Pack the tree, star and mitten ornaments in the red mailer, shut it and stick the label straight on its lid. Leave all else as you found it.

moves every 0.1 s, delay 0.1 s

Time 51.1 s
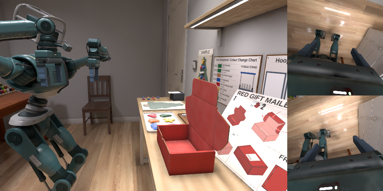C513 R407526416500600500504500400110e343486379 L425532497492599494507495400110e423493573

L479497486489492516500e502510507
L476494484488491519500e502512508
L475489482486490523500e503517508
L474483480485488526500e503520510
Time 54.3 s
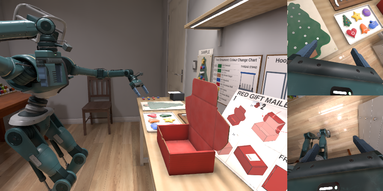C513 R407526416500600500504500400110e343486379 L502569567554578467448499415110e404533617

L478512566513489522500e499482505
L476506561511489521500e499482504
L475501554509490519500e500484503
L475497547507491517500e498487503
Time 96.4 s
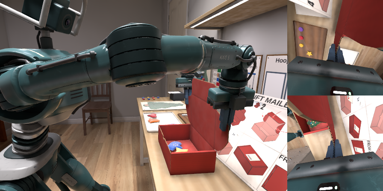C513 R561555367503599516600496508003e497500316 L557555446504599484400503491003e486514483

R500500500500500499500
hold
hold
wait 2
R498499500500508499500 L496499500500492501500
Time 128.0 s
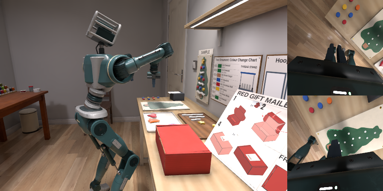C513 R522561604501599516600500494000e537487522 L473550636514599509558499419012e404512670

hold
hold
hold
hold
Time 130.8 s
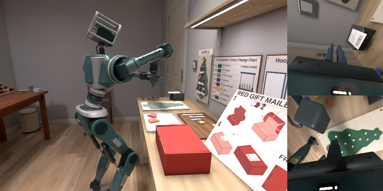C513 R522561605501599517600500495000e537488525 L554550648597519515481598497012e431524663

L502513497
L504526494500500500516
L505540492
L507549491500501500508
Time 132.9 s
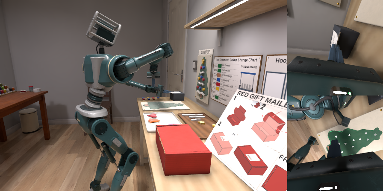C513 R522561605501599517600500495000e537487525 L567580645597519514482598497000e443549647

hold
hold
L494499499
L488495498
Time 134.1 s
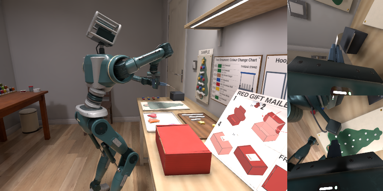C513 R522561605501599517600500495000e537487525 L557559643597519514481598497000e434531660

L462490492513503498500
L471496494510502498500
L485499496506501499500
hold
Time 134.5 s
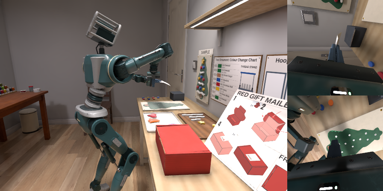C513 R522561605501599517600500495000e537487525 L542553640598515514483598514000e424526666

hold
hold
hold
B499498498
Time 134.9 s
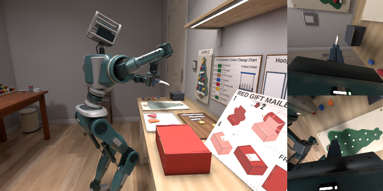C513 R522561605501599517600500495000e537487525 L541553640598514514484597516000e423526666

B496495496
B493492493
B491488490
B489485486
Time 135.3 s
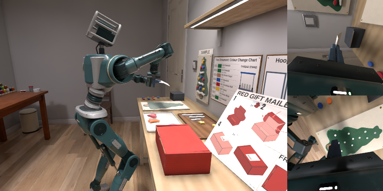C513 R522561602501599516600500493000e537487521 L542553636598514513484597516000e424527664

B486482483
B483479481
B481476479
B479474476
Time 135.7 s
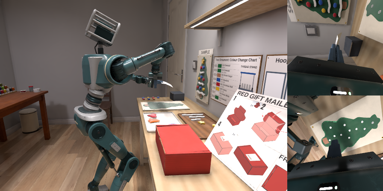C513 R525561588502599516599500489000e536487507 L546553621599514508485597517000e430527654

B477472474
B475469472
B474467470
L500500500 B472466468
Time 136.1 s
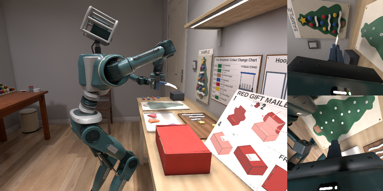C513 R528561564503599516598500481000e533487483 L552553596599514501486597518000e439527638

B471464467
B470463466
B469462465
B468462464
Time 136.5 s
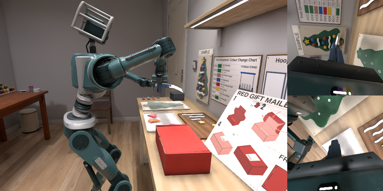C513 R530561534505599516596500472000e527487453 L556553564599514491488597520000e448527616

B468461464
B468461464
B469461464
B469462464
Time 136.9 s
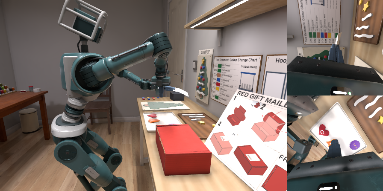C513 R528561501506599515592500462000e516487421 L557553528597514481490597521000e455527592

B470462465
B470463466
B471465468
B473467469
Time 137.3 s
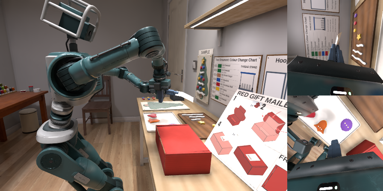C513 R523561470508599515588500452000e503487391 L555553493595514471492597522000e460527567

B475468471
B476470473
B478473475
B480476477
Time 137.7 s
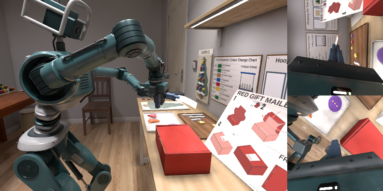C513 R516561444509599514583500445000e489487367 L550553464592514463494597522000e462527546

B483478479
B485481482
B488484485
B490487489
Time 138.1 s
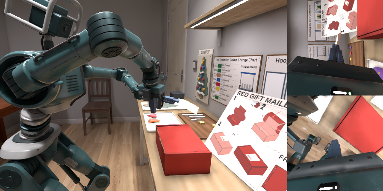C513 R510561426510599513580500440000e478487351 L545553444589514457496597523000e462527532

B492490492
B495493494
hold
hold
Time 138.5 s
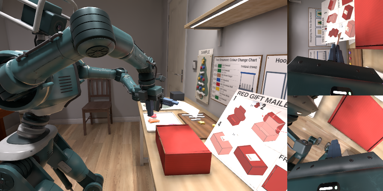C513 R507561418510599513578500438000e473487343 L542553435588514454496597523000e462527525

hold
hold
hold
hold
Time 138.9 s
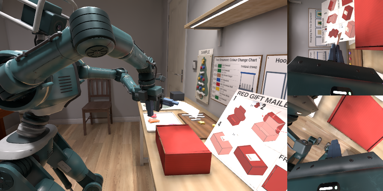C513 R507561418510599513578500437000e473487343 L542553435588514454496597523000e462527525

hold
R505498489500501500500 L497501491498495501500
R510495477499503501500 L493501481497490503500
R517492464499505501500 L488502471496486504500
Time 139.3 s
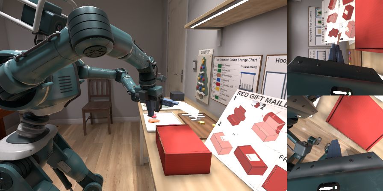C513 R508561415510599512577500437000e472488342 L541553432590514458494598521000e463527523

R521490457499505501500e489501475 L486503468495482504500
R523489452499506501500e488501475 L485505465495481505500
R523488450499506501500e488501477 L485504465495480505500
R524488450499506501500e489503480 L485505466495480505500
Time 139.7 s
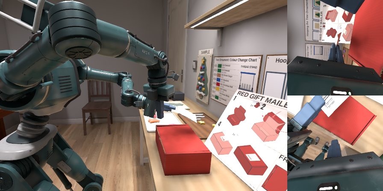C513 R517556396510599510572500430000e468488332 L536555418596519480483598512000e470532505

R524489451498506501500e491504484 L484505467495481504500
R523489452498506501500e493503488 L487504472495485503500
R521490455498506501500e494501491 L490502480496489503500
R517492465499504501500 L495501490498494502500
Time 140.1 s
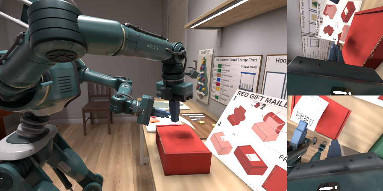C513 R526552375509599508566500425000e464490325 L529557405597524503476597500000e472538480

R512494475499503501500
R506497487
R502499496
hold
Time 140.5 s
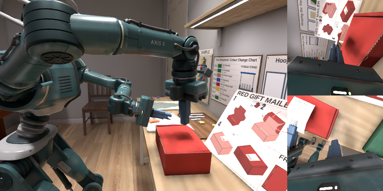C513 R531550367507599507563500422000e463491323 L528557404597525506475597498000e472539475

hold
hold
R505504511500505499500 L501511501
R510510523501511498500 L503523503501501499500e498507503
R516516535501516498500 L504528504
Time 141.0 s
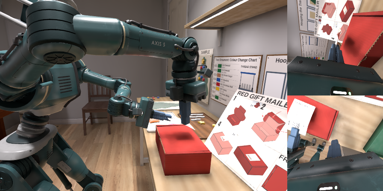C513 R532551369509599506559500419000e463491324 L529560404597525506476597498000e471540475

R519518542501520498500 L503526503500502500500
R520519546501521498500e522503541 L501522502
R520520546501522497500e520504543 L499518502
R519520544501522497500e518509543 L497515500
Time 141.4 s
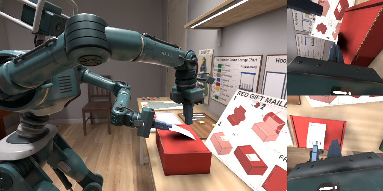C513 R540559387513599504534499406000e472492338 L530570405597524504476597499000e470544476

R518521541502520497500e515511542 L497513499
R514520532501515498500 L498508500
R508520521501509498500
R504521512500504499500
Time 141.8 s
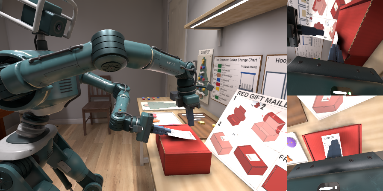C513 R547567403517599501508500400000e479496355 L529575405597524504476597499000e469546476

R502522508
R501521507
R500519505
R499512503
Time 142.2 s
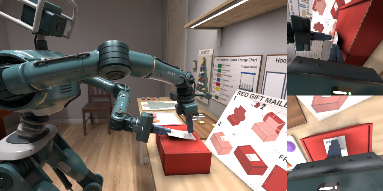C513 R547576406518598501506500400000e481502360 L529575405597524504476597499000e469546476

hold
hold
hold
R500500499
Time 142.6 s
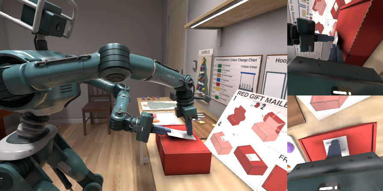C513 R547578407518598501506500400000e481504361 L529574405597524504476597499000e469546476

R500502499
R500504500
R500505500
R500505500
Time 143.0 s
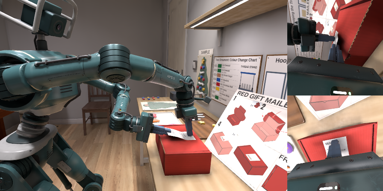C513 R547579406518598501506500400000e481504360 L529574405597524504476597499000e469546476

R500505500
hold
R500505500
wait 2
L500500499500500500512
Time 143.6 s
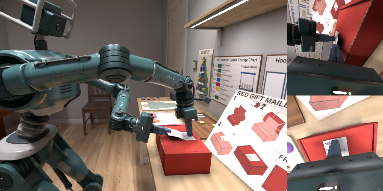C513 R547579407518598501506500400000e481504360 L529574405597524504476597500000e469546476

hold
hold
R500506500
hold
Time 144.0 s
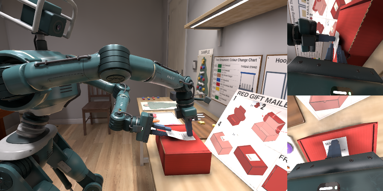C513 R547579407518598501506500400000e481504360 L529574405597524504476597500012e469546476

R500505500
L497501500
L490501500
L484501499499500500500
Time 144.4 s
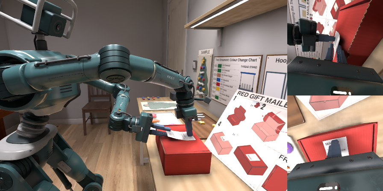C513 R547579407518598501506500400000e481504360 L528574405597524504476597499012e469546476

L482501499
L479501499500499500503
L476502499
R500506500 L477505498500499500495e498504494
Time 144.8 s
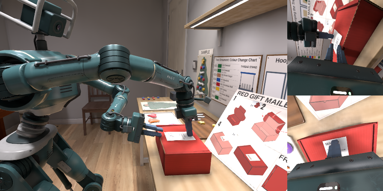C513 R547579407518598501506500400000e481504360 L519575405597524505476597499015e468548476

L480509498499498500500
R500505500 L487515498500499500485
L496520499
L505518501
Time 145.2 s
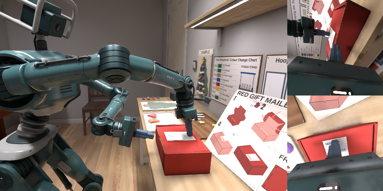C513 R547579407518598501506500400000e481505360 L511579404597524506476597499000e467551474

L510511501
L510505501
L506502500
hold
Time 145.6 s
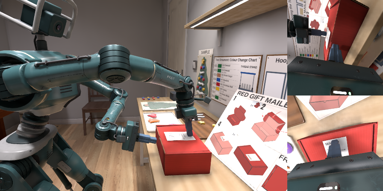C513 R547579407518598501506500400000e481504360 L515584404597523506477597499000e466553473

L501500500
hold
hold
hold
L501500500
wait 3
R496505500
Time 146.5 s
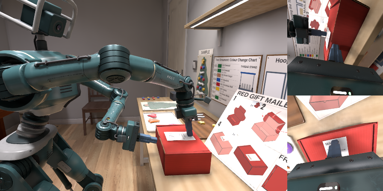C513 R547579407518598501506500400000e481505360 L515583404597524506476597499000e466553474

R490505499
R483505499
R480505499
R480505499
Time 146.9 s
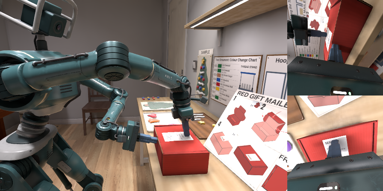C513 R543580406519598501506500400000e481503358 L515583404597524506476597499000e466553474

R479505499
R479505498
R480505498
R480505498
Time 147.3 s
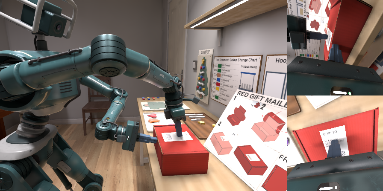C513 R535580406519598501506500400000e479499353 L515583404597523506477597499000e466553474

R480504498
R480504498
R480504499
R485504499
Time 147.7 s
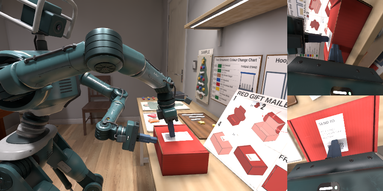C513 R528580405519598501506500400000e477497349 L515583404597523506477597499000e466553474

R491504499 L502501500
hold
hold
hold
R505496500500500501510
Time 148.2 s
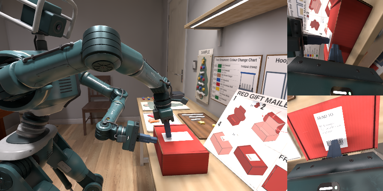C513 R525580405518598501506500400000e477496347 L515583404597523506477597499000e466553474

R511489500500500501517
R522488502
R529494502500500500518
R532499502e507510519
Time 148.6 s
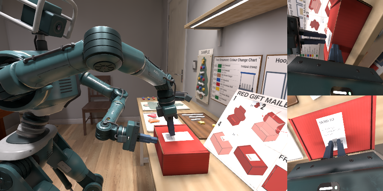C513 R530577405518598501506500400017e477496348 L515583404597523506477597499000e466553474

R533499502500500500512e507511521
R532500502e507514522
R528502501e506514521
R518507501
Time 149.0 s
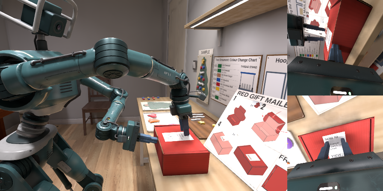C513 R543576406517599501506500400038e480502357 L515583404597524506476597499000e466553474

R508511500
R502508500
hold
hold
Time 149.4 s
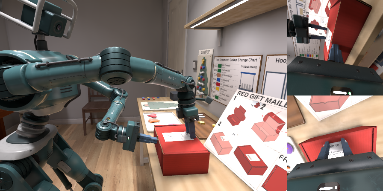C513 R548579406517599501506500400038e482506361 L515583404597524506476597499000e466553474

R500502500
hold
R500503500
hold
R496503500
R489503499
R482504499
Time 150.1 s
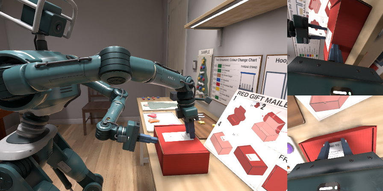C513 R547579406518598501506500400038e481505361 L515583404597524506476597499000e466553474

R479504499
R478504499
R479504499
R479504499
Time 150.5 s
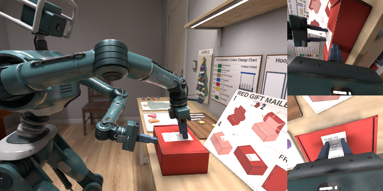C513 R540580406518598501506500400038e480502355 L515583404597524506476597499000e466553473

R478504498
R478504498
R479503498
R479503499
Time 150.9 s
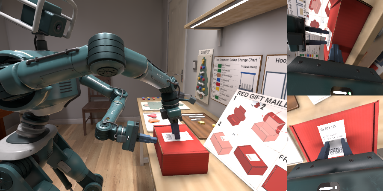C513 R532580405518598501506500400038e478499350 L515583404597524506477597499000e466553473

R480503499
R484503499
hold
hold
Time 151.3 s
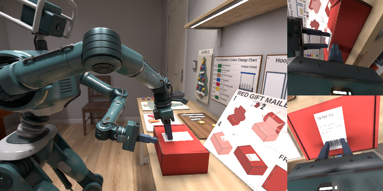C513 R525580405518598501507500400038e477497347 L515583404597524506476597499000e466553473

hold
R499491500 L491498500
R499480498 L483493502499500501510
R501471492501499500500 L481485511
